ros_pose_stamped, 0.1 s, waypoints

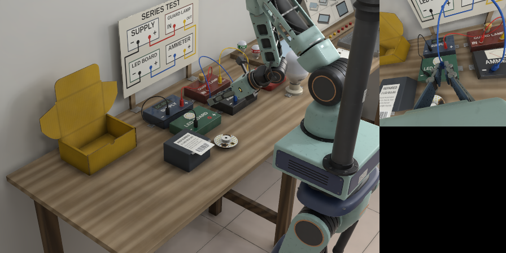R 521 -118 121, 77 15 -62, 17 -98 -3, 11. Base. Camera -503 1221 1090, 55 -64 -54, -76 -65 0
pose: {position: {x: 0.5212, y: -0.1177, z: 0.1213}, orientation: {x: -0.896, y: -0.072, z: -0.435, w: 0.051}}
gripper: {position: 0.0106}
base: {forward: 0.0000, left: 0.0000, turn_left: 0.000}

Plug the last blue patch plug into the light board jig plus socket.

pose: {position: {x: 0.5215, y: -0.1186, z: 0.1026}, orientation: {x: -0.896, y: -0.073, z: -0.435, w: 0.049}}
gripper: {position: 0.0000}
base: {forward: 0.0000, left: -0.0001, turn_left: 0.000}
